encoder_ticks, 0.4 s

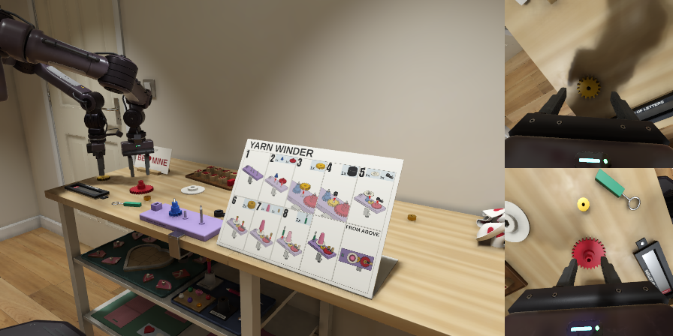R joints 65 37 -88 80 -73 -17 70, 491 -194 75, -1 -1 -100, -87 50 1, 44. L joints 81 10 -123 70 -55 2 119, 499 67 43, 0 0 -100, -57 -82 0, 84. Torso joints 852. Base. Camera -365 -1321 482, 78 56 -28, 58 -82 -2
2783,2466,1046,2955,1214,1849,2843,44,2965,2162,653,2842,1426,2070,3397,84,852,0,0,2048

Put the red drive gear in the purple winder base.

2762,2436,1037,2907,1250,1844,2819,48,2965,2163,653,2843,1426,2070,3397,84,852,0,0,2048
